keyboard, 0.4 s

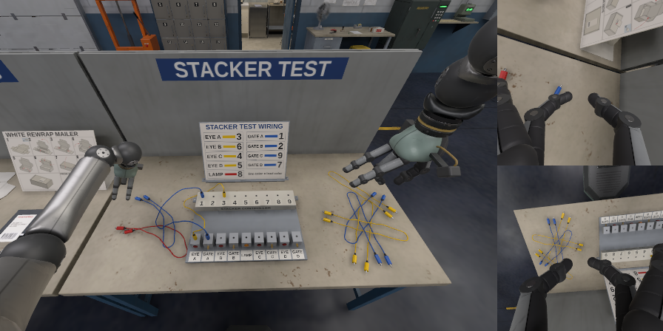R 346 356 306, 0 100 0, -100 0 0, 23, tips 0 -21 145, 23 103 129, 0 19 146, -23 103 129. L -522 606 548, -54 78 31, -7 -41 91, 24, tips 0 22 145, 23 -103 129, 0 -20 147, -23 -102 129. Base. Head 0 45. Camera 793, 0 71 70, 100 0 0

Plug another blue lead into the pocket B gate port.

L> a2 f55 s1 k10 e12 j5
